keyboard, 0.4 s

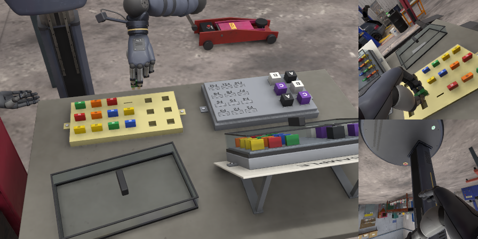R -601 983 1118, 95 -20 24, 2 80 61, 96, tips 15 -12 123, 21 106 124, 4 106 125, -13 107 122, -28 104 102. L -130 698 873, -6 100 0, -18 -1 98, 4, tips 15 -38 124, 23 -58 125, 5 -57 125, -10 -40 60, -21 -40 54. Base. Camera 1666, 0 70 71, 100 0 0

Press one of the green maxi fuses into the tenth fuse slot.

L> d99 r8 w18 i6 j9 x4 ring 0 -1 -1 little 0 -1 -1
